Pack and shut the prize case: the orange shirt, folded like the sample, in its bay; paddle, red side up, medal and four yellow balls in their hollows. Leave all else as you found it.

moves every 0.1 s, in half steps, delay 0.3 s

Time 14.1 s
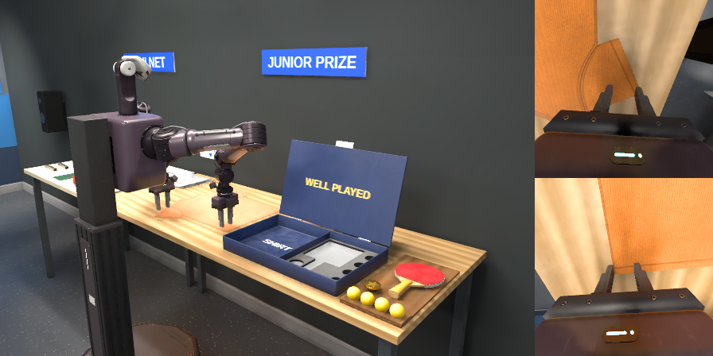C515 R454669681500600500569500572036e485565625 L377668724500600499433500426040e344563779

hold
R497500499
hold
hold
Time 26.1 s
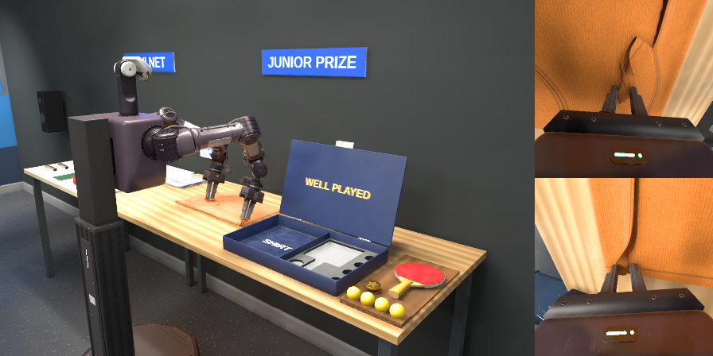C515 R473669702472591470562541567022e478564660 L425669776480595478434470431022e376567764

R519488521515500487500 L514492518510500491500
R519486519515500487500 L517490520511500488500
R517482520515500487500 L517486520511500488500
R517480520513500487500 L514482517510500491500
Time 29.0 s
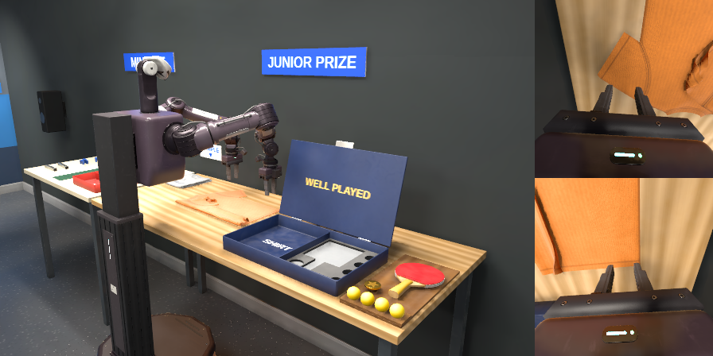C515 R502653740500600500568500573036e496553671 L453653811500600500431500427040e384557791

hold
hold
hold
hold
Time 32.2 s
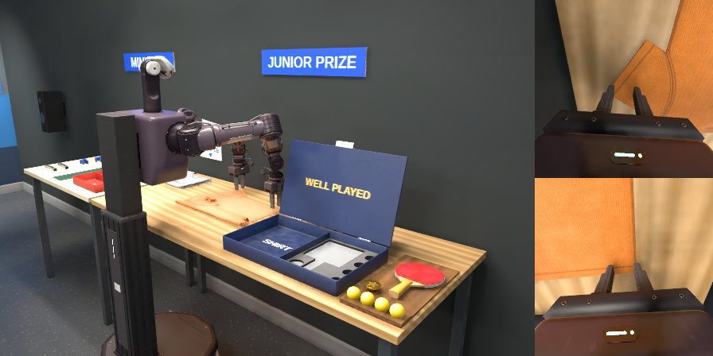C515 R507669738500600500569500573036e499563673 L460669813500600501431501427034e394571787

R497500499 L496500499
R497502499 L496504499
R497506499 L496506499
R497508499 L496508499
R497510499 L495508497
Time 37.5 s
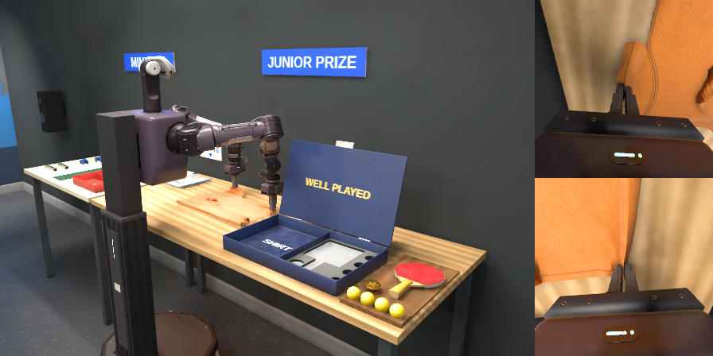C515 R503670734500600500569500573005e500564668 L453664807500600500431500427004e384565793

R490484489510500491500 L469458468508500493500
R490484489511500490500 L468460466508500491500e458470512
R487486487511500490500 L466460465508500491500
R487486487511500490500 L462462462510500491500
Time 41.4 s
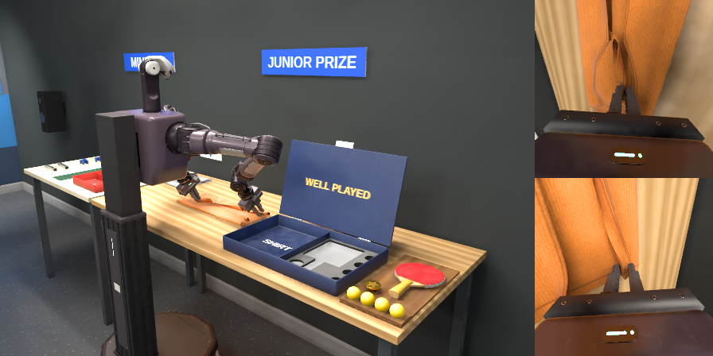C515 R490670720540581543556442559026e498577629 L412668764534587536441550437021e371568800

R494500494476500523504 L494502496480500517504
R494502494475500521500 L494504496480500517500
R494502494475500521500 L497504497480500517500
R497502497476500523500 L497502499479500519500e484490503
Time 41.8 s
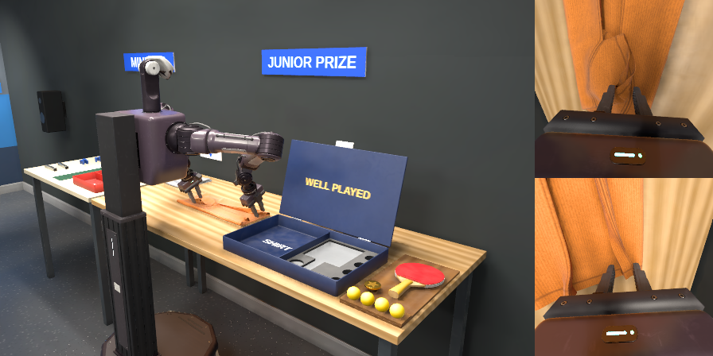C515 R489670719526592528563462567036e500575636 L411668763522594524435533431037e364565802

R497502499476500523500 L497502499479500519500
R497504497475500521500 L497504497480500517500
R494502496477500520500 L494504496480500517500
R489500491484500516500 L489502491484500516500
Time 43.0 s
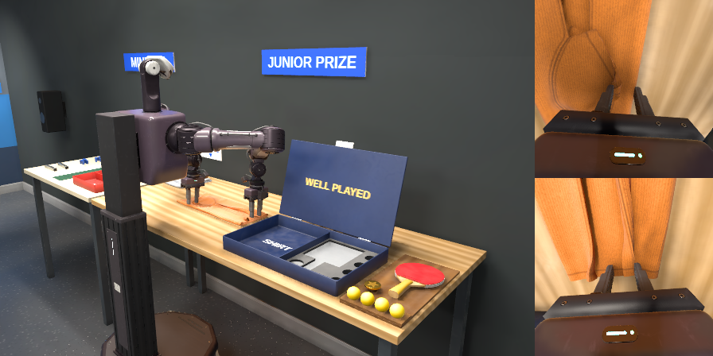C515 R483671712494600494568508573036e502573651 L404670756494600494432492428037e360566803

R491474490503500497500 L492476494503500497500
R494460494504500494500e498476486 L504462507504500494500
R497452497506500494500e498464486 L519452519506500494500
R498446501506500494500e498464482 L527450531506500494500
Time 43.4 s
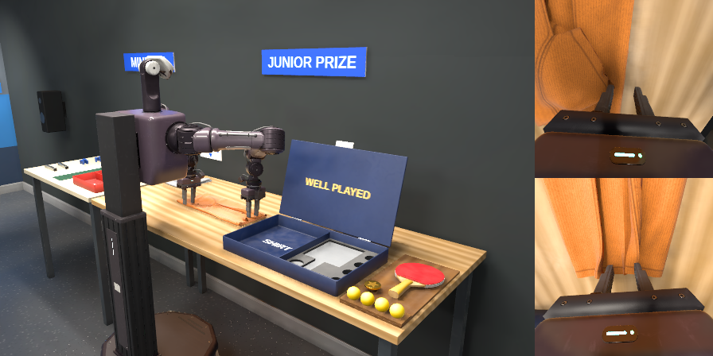C515 R480668709495600495568507573036e502572647 L401667753495600495432493427037e359565803

R498446501507500496500e495466485 L533452536506500494500
R497454499503500497500e496466493 L533458538
R497464499e496470501 L529468533
R497480499e496480508 L516482518
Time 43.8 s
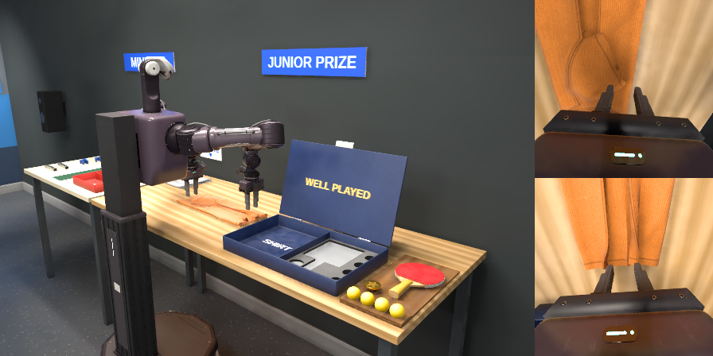C515 R480657709500600500569500573036e501564643 L407657759500600500431500427037e356558803

L504494505
hold
hold
B500501497
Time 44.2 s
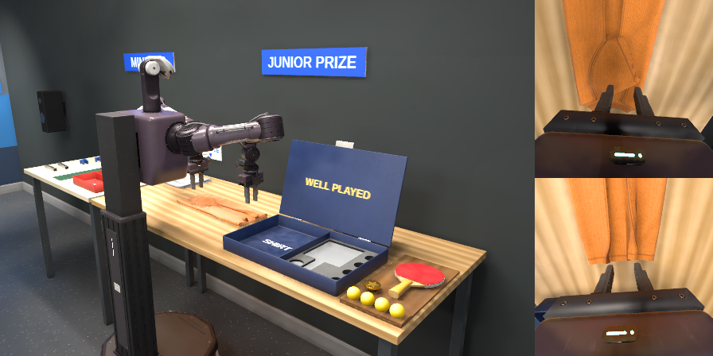C515 R480652709500600500569500573036e500560643 L412653764500600500431500427037e355556802

B498503487
B496507473
R497498499 B495511460
B493514449
B492516439
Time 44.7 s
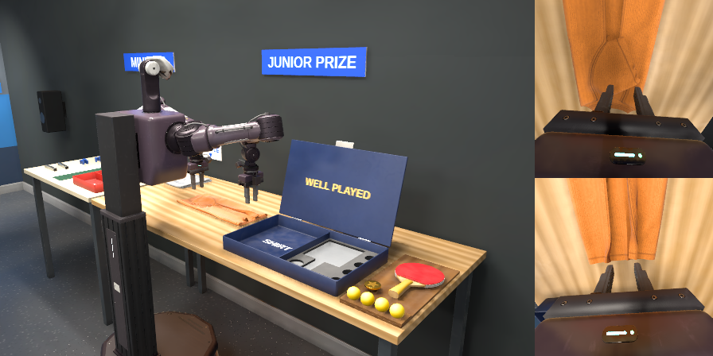C515 R480653707500600500571500571036e497560638 L413653763500600500429500429037e359556803

B491518432
B491519428
B491520428
B492519430
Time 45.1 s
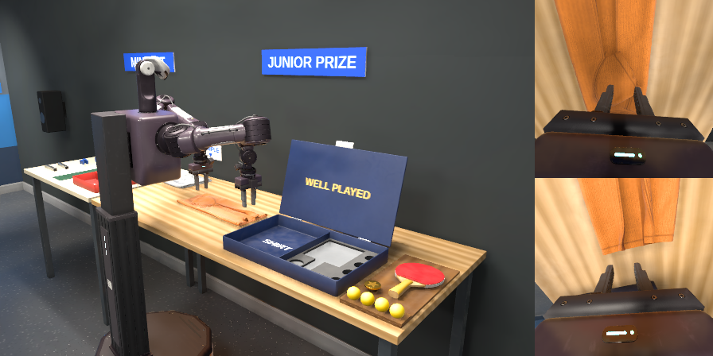C515 R476652691500600500581500558036e481560619 L420652757500600500419500442037e374556807

B492517435
B493515442
B494513452
B495510464
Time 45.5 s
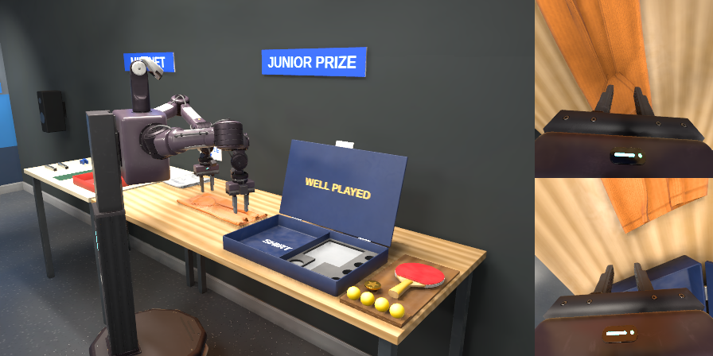C515 R468652672500600500592500539036e457560601 L427652749500600500408500461037e393556807

B497506477
hold
hold
hold
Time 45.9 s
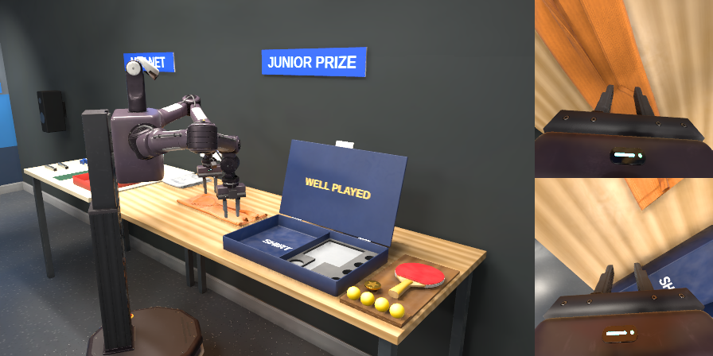C515 R461652661500600500596500526036e443560593 L431653743500600500404500474037e403556805

hold
hold
R497498509502506499504 L514498504498506501504
R498498520502512499500 L532500507498512501500
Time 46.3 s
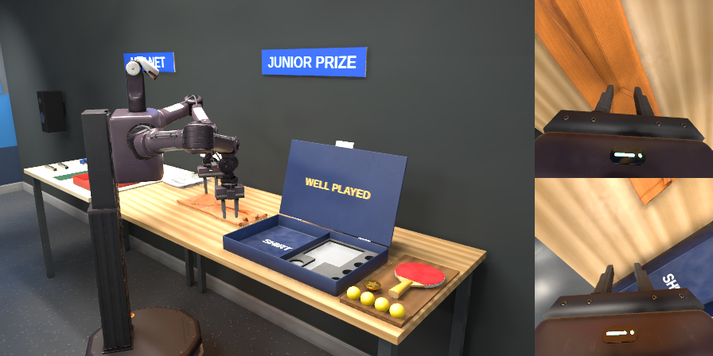C515 R461653661500600500597500526036e443560593 L431653743500600500403500474037e404556805

R500500525502514499500 L542500505498514501500
R501500529504516499500 L546500506496516501500
R501498529503518497500 L550498505496518501500
R500498532503520497500 L551498502496520501500
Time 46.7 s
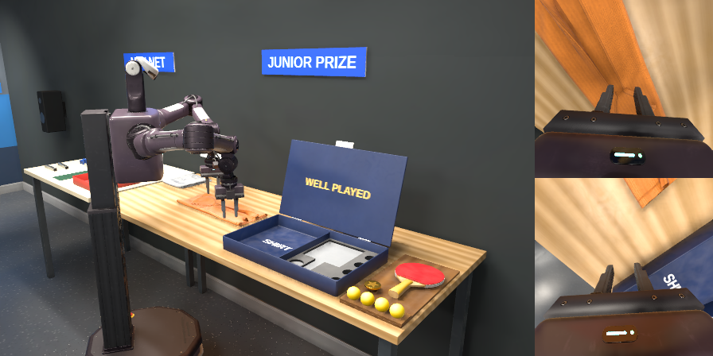C515 R461652663500600501598499520036e444560596 L436653744500600499402499480041e405556804

R498500534506522498500 L555498501496522501500
R500500534506522498500 L557500501496524501500e525494473
R500500534504524499500 L558500496494524502500e527492468
R501500535506524498500 L556498492494524502500
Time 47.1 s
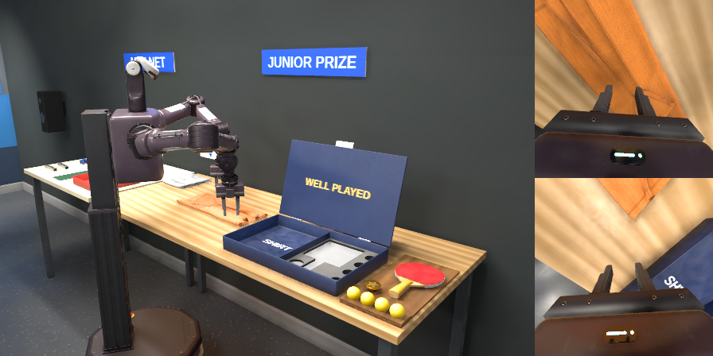C515 R461653670502600504600497506040e447560600 L447653744498600496400498494041e408556801

R502500537505524496500 L555498488496524501500
R501502535505526496500 L552500485496526501500
R501502535506526498500 L548498480494526500500
R501500535506524498500e514498529 L545498477494526500500
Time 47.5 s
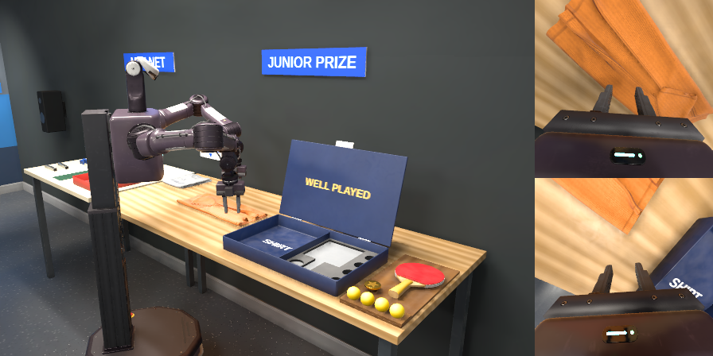C515 R462653678505600507599496487040e451561605 L461653743495600493401496513041e414555793

R500500534506524498500 L542498474496526501500
R500502532506524498500 L538500469496524501500
R501510529504522499500 L533508466496522499500
R501514529504520499500 L531516467496522499500
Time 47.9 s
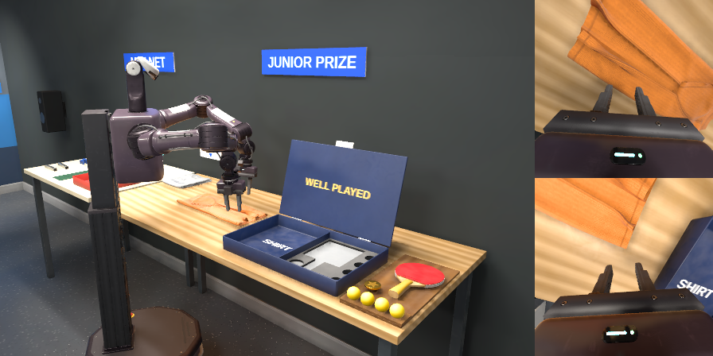C515 R463653686508599509595495468040e453561610 L472653739492599490406495533041e421555783

R500522527504518499500 L528524470496520499500
R502526525504518501500 L526530469495518497500
R501528523504516501500 L524534469495518497500
R500528519504514499500 L520532470497516499500
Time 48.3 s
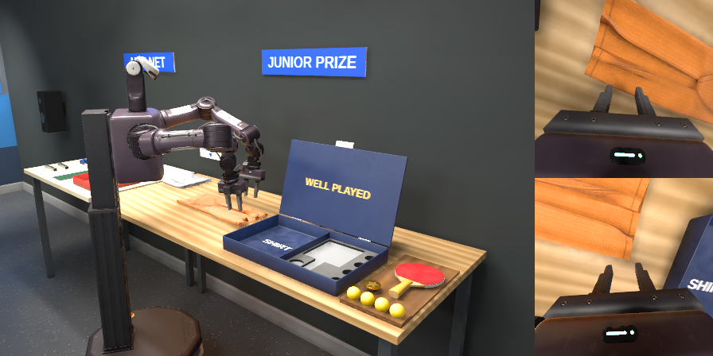C515 R463656692510599511588496453040e456564616 L480655731489599489413496549041e427558772

R497526518502512499500 L516528472497514499500
R498520513502510499500 L511522475497512499500
R499512509502506499500 L505512488
hold
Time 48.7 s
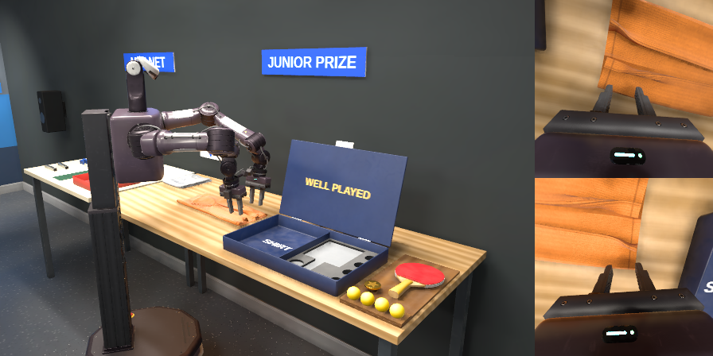C515 R464663697512599512582498442040e458569620 L485663724488599488420498560041e430564762

hold
hold
hold
R498502501 L498502501
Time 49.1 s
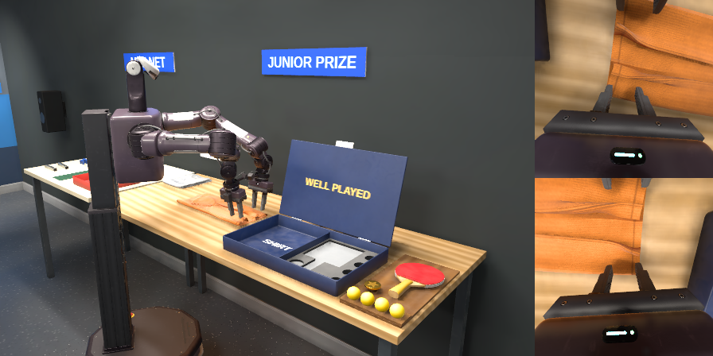C515 R464665698512598513579498439040e458570621 L487665722488598487423499563041e431566760

R498506501 L498508501
R498508501 L496510501
R498510501 L496510501
R498512501 L496512501
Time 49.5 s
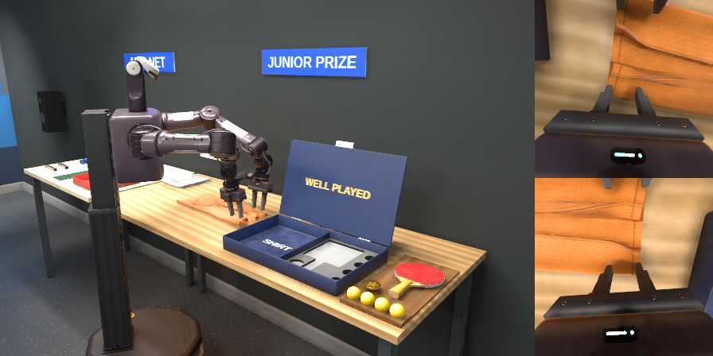C515 R464666698512598513579498439040e458570621 L487666722488598487423499563041e431566759

R498514501e503500510 L496514501
R497514499e502502506 L497514503
R498512501 L498512501
R498512501 L498512501
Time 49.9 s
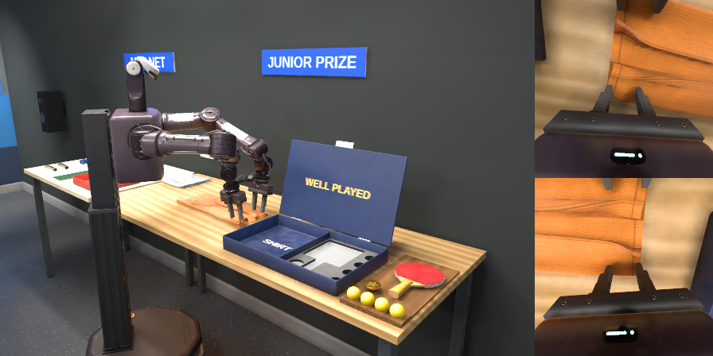C515 R464669698512598513579498439040e458571622 L487669722488598487423499563041e431568759

R498512501 L496512501
R498510501 L496510501
R498506501 L496508501
hold
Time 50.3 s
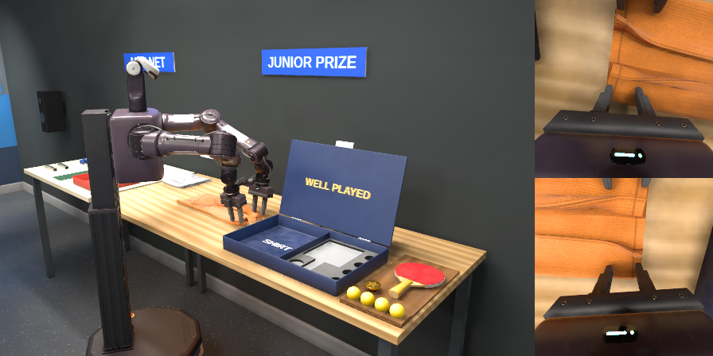C515 R464672698512598513579498439040e458573622 L487672722488598487423499563041e431570758

R498506501
hold
hold
R496504501498500501494 L494506502500500500494
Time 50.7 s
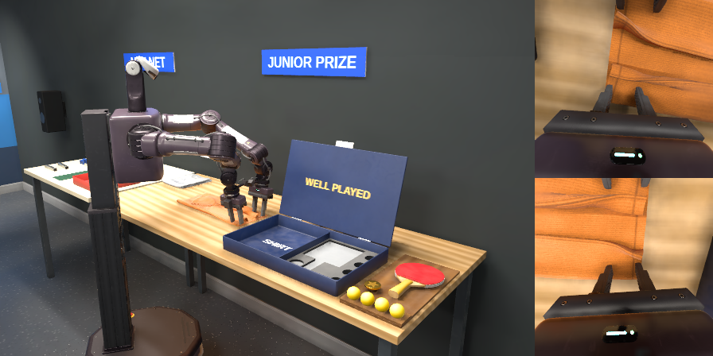C515 R464672698512598513579498439040e458573622 L487673722488598487423499563041e431571758

R493504504500500500490 L493506504500500500490
R493504504500500500500 L491504505
R491504505500500500490 L489504506501500502490
R491504505 L489506506501500502493
R493504504500500500490 L490506507501500502490
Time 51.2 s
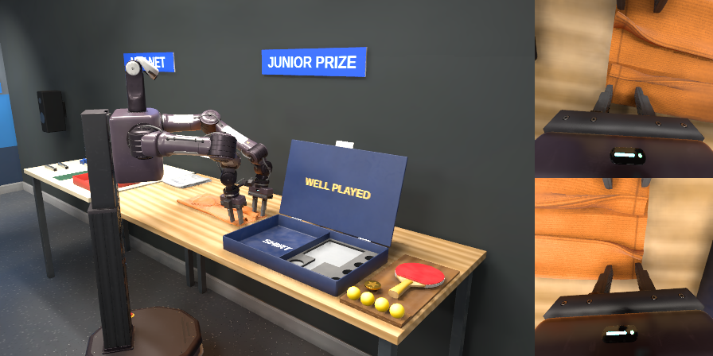C515 R464672698512598513579498439039e458573622 L487672722489599487423500563031e431570759

R491504505 L490506507
R493504504498500501492 L490506507500500500492
R491504505 L490506507
R491504505500500500493 L488506508501500502493
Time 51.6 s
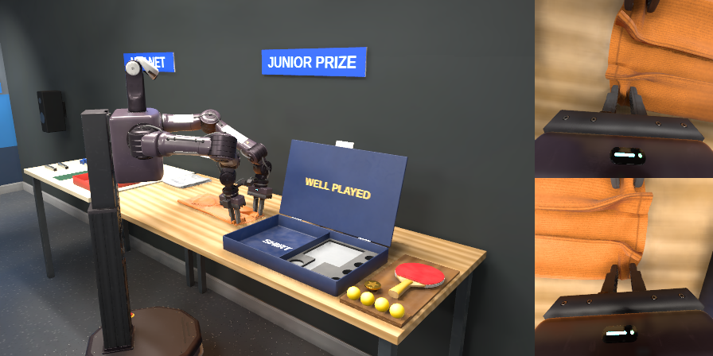C515 R463672699512598513579498439020e459574623 L486672723488598487423499563020e431570760

R490504507500500500493 L486506509501500502493
R490504507 L488506508
L490506507
hold
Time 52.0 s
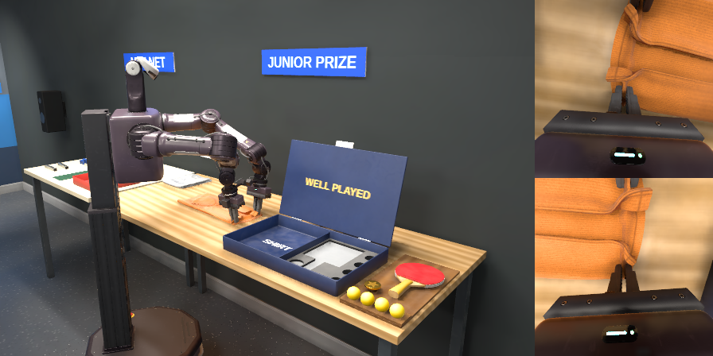C515 R462672700512598513579498439006e459574625 L484672724489598487423500564008e430569763

hold
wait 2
R491494505 L490494507
R486482509500498500500 L485484513
R485474513 L484474516
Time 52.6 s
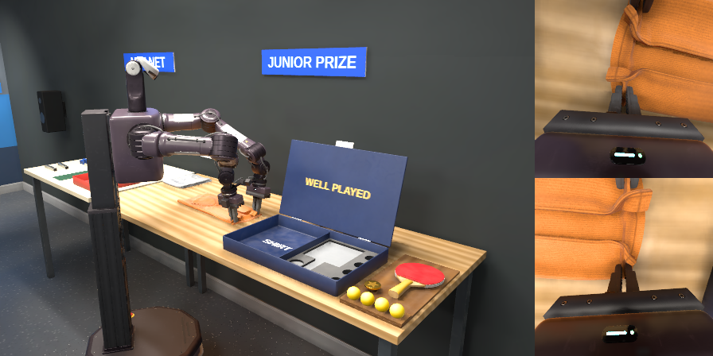C515 R461672701512598512579498439006e459574625 L484672724489598487423500564008e430569763

R485468513500498500500 L483468514500498500500
R483466514 L482466516
R482466516499496498500 L482464516e491470518
R479462519e502478520 L481462519
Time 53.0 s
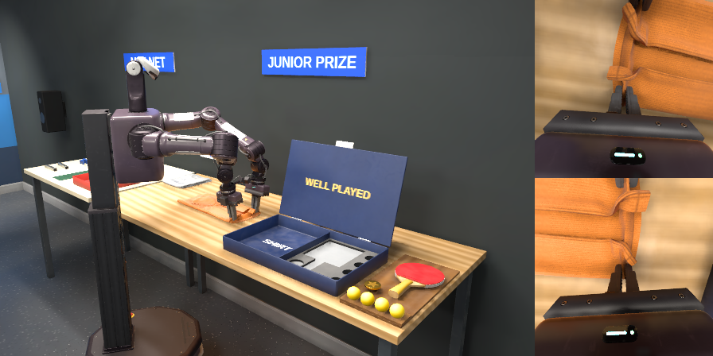C515 R459669703512598513580498440006e459572627 L482669727488598487423499563007e429565768

R479460519498498501500e502474525 L480460521
R477460520498498501500 L476460523
R474458523497496499500 L474458523
R473458526499496498500 L474456525500498500500
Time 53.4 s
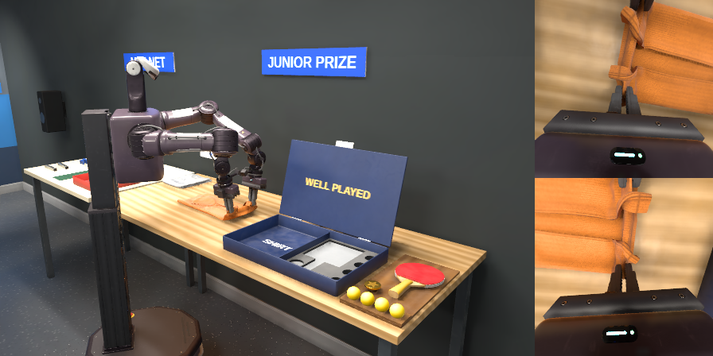C515 R456661706512598513581497442006e460567631 L478661730488599487422499563007e426558775

R473458526499496498500e498466532 L473458528
R471458526e493450538 L471458528
R469458527498496501500e491456539 L471458528
R467458529498496501500e487450538 L467460529498500501500
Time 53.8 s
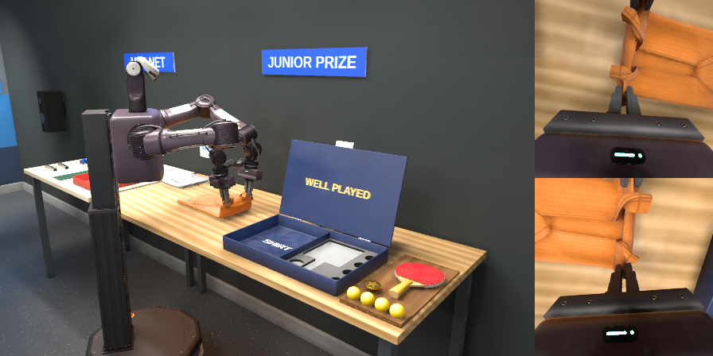C515 R450652712512598512583497444006e460561637 L473652736489599487422499562007e421552783

R469460529499496498500e484448537 L467460529
R467462529499496498500e483454537 L467462529499498498500
R467462528e479456538 L469462529
R467466528497496499500e480462536 L469464529
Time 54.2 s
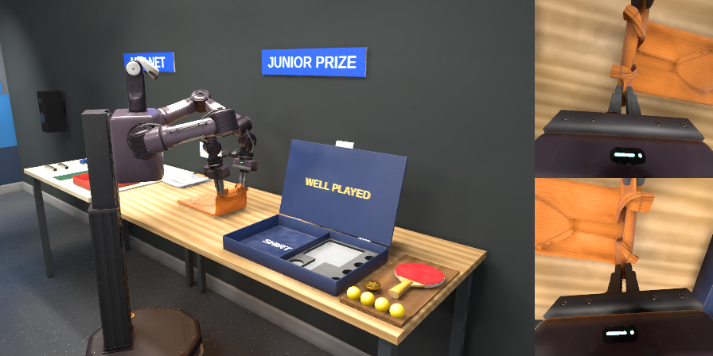C515 R444642718513599511584495446006e457550645 L467643742489598486422500562007e413547791

R469468529 L469466529
R469470527 L469470529498500501500
R471472526499496498490e481474531 L471472526
R473474526e473464532 L470476524500498500500
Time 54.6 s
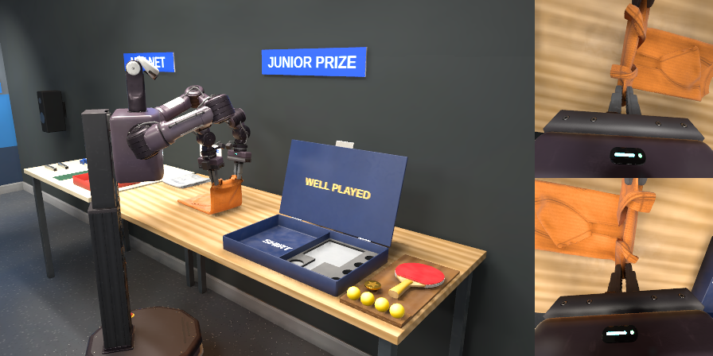C515 R437635725514599511585494448006e452542654 L460635749490599486421501561007e405543798

R473476521499498498500e474472529 L472476524
R475480519500498500500e483486525 L475478521
R479482519500498500500 L478480518499500498500
R480484517498496501500 L480484517
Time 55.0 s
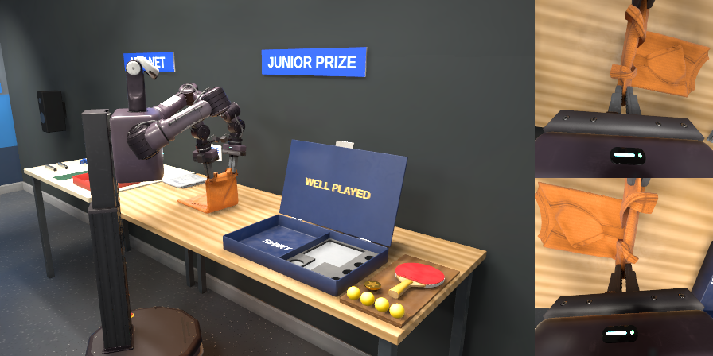C515 R431629731515598510586492450006e447535661 L454629756490598485421502561007e397541804

R482486514 L482488514
R487492506499498498500 L489492506
L496496499
hold
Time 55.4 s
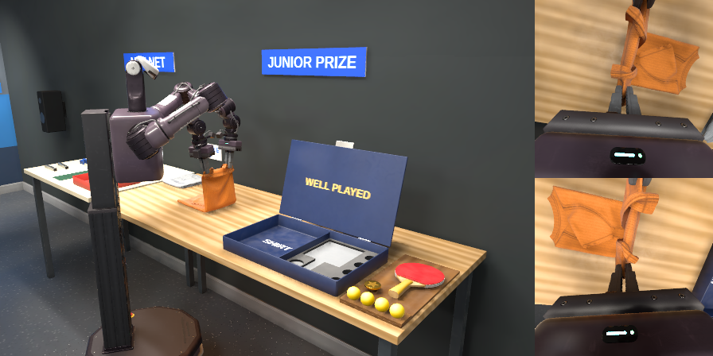C515 R427625736514599510587492452005e445533665 L450625760492598484421503561007e391540807

hold
hold
hold
hold
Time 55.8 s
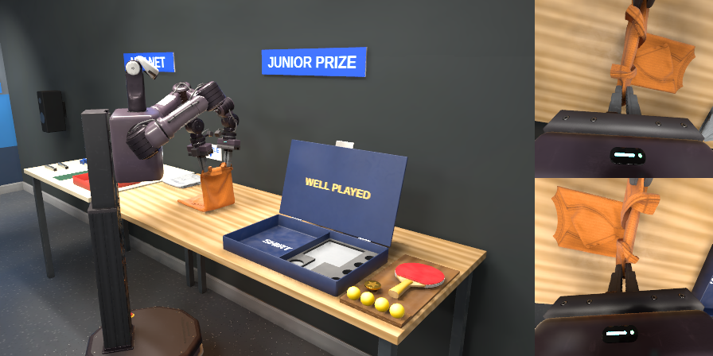C515 R426625736515598510587491452005e444533666 L449625761491598484421503561007e391540807

R499498496 L501498496
L501498496
hold
hold
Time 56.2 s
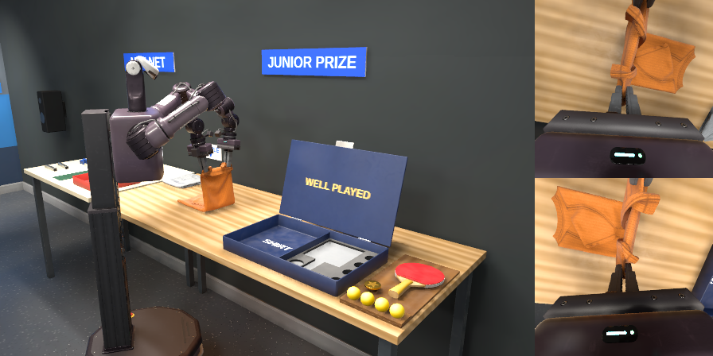C515 R426625736515598509587491452005e444533666 L449625761491598484421503561007e391540807

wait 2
R499500496 L499498496
R502500493 L502498493 B499501501
R505498490500502500500 L505498490 B499502502
R507498489 L507498489 B498504503
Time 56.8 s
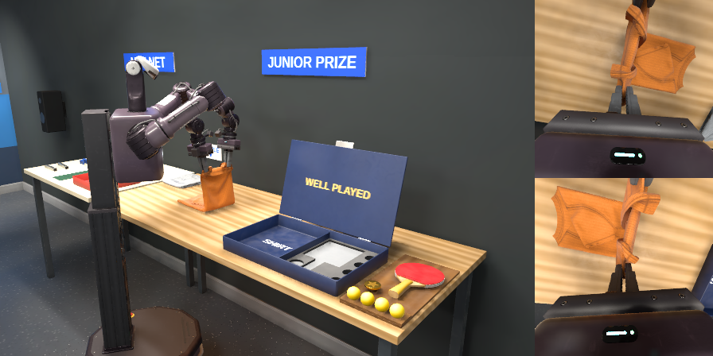C515 R426625736515598509587491452005e444533666 L449625761491598484421503561007e391540807

R508498487 L510498486500502500500 B497505503
R510500484 L513498483 B496506504
R513500481500502500500 L514498479500502500500 B496507506
R516498478500504500500 L517498475 B495508507
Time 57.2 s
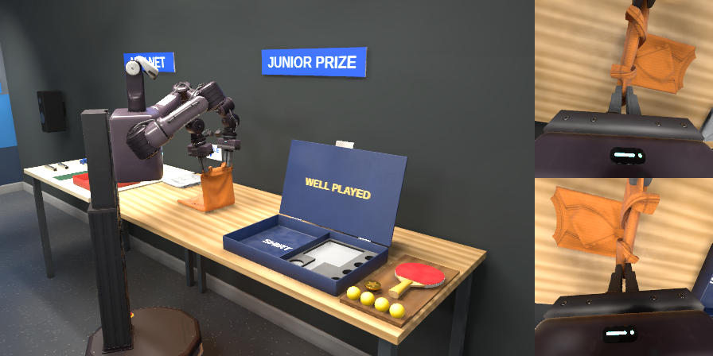C515 R427625736515598510587492452005e444533665 L450625761491598484420502561007e392540807

R519498475 L521498474500502500500 B494508507
R520498472499502498500 L522498472499504498500 B494509507
R520498470499504498500 L526498469 B494511508
R522500472500504500500 L527500468500504500500 B493512509
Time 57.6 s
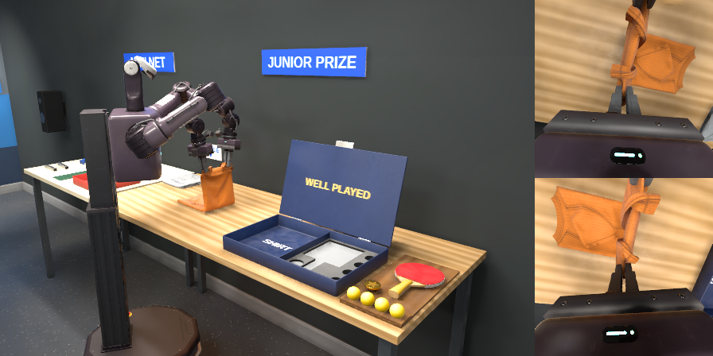C515 R426625736515598509587492452005e444534665 L449625760491598484420502560007e391539807

R526500471500504500500e509500461 L529500465500504500500 B492512510
R525498467e507498462 L530498463502504499500e536494461 B492512510
R526498464500504500500e509500461 L529496461502504499500e535494459 B492513510
R528498464500504500500 L531498460500504500500e536500461 B492513510
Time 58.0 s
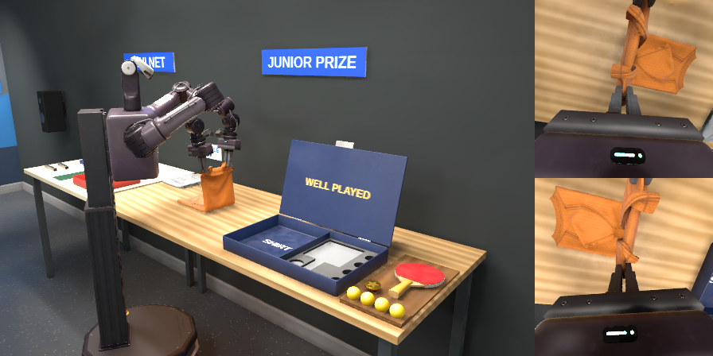C515 R426625736515598509587491451005e442534664 L450625760491598484421503561007e391539806

R529498465500504500500 L532500462499504498500e537504459 B491513511
R531500465500504500500 L534498462499504498500 B491514511
R530500463499504498500 L533498460500504500500 B491515511
R528498464499504498500 L531498460500504500500 B491514511
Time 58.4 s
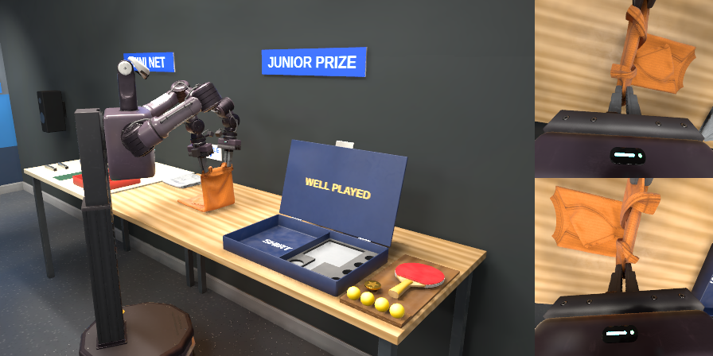C515 R427625735515598510587492452005e440534663 L450625760491598484421502561007e390538803

R528498464498504501500 L532500462499504498500 B491514511
R528498464498504501500 L531498460499504498500 B491514511
R527500468500504500500 L532498462500504500500 B492513511
R526500469500504500500 L531500465500504500500 B492513511
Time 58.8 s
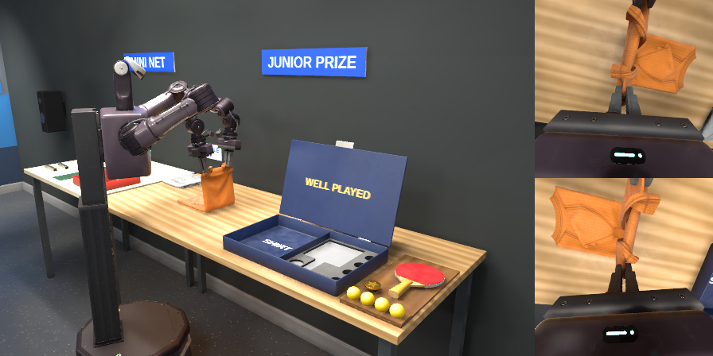C515 R427625735515598510587491452005e437535661 L450625760491598484421502561007e387539800

R525500467500504500500e499502465 L529500465500504500500 B492512510
R524498469499504498500 L527498466499504498500 B492512509
R522496472499504498500 L526498469501504497500 B493511509
R521498474 L522498472 B493511509
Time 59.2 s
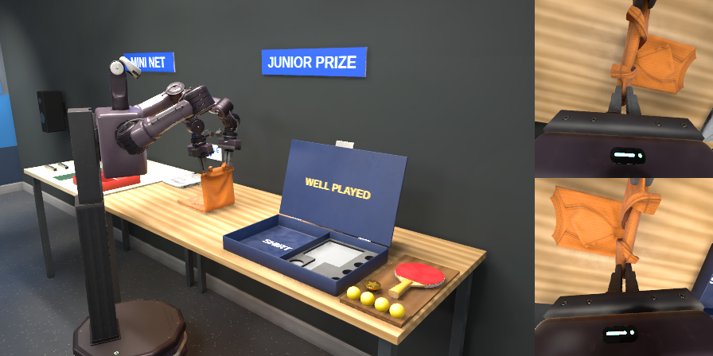C515 R427625735515598509587492452005e433536660 L450625760491598484421502561007e385541795

R520500477500502500500 L522498476500502500500 B494510508
R519500479500504500500 L518500477 B495509507
R515498481 L517500480500502500500 B495508506
R512498484 L515500481 B495507505
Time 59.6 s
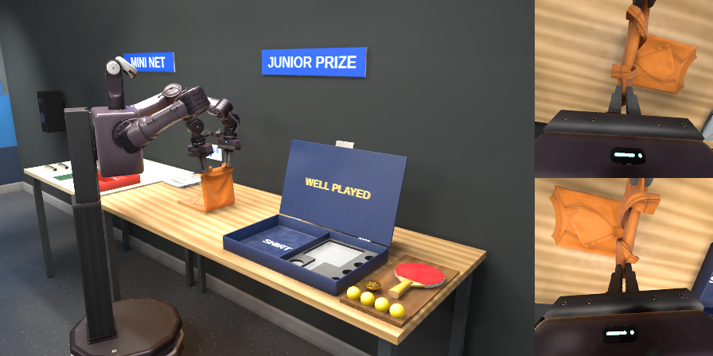C515 R427625735515598510587491452005e429538659 L450625759491598484421503561007e382542790

R508498487500502500500 L510498484499502498500 B496506504
R507498489 L506498487 B497504504
R506498492 L506498494 B498503503
R504500494 L503500495500502500500 B499503502
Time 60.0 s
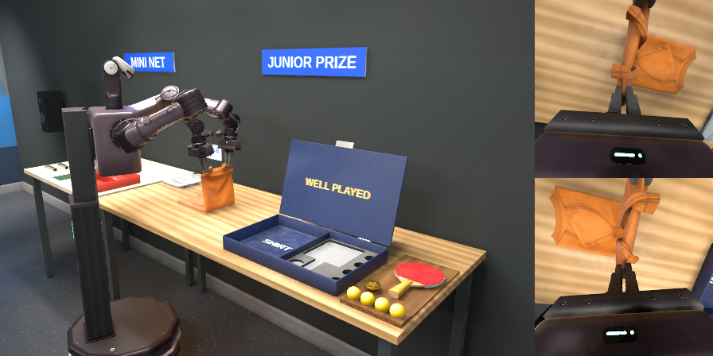C515 R427625735515598510587492452005e427539658 L450625759491598484420502561007e380544786

L499498498
L498498501
L496498501
hold
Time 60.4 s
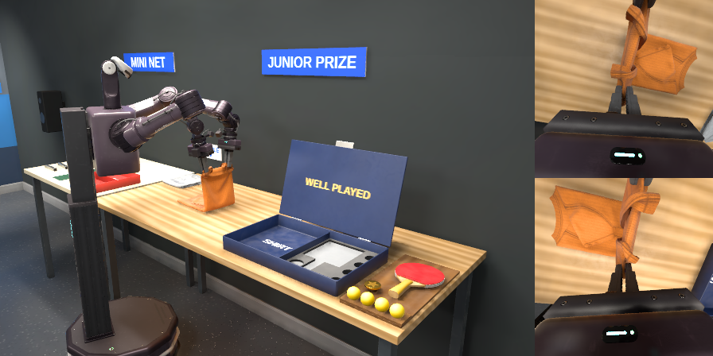C515 R427625735515598510587492451005e426540658 L450625759491598484421503561007e380545784

hold
hold
hold
hold
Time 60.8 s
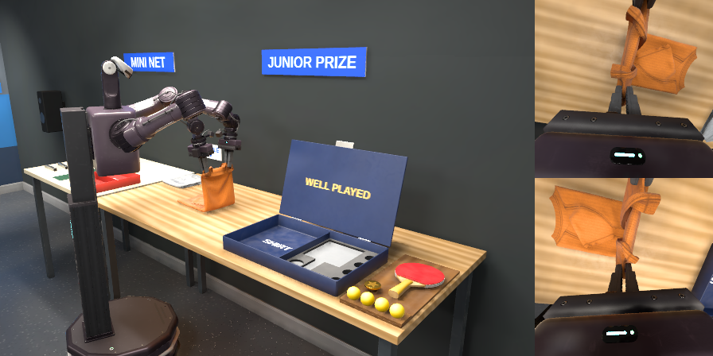C515 R427625735515598510587492452005e426539658 L450625759491598484421503561007e380545784

R491502511e499488515 L489504510
R485506519499498498500e495478531 L479508519
R478510524e497484537 L474510525499498498500
R476512524497496499500 L474512525
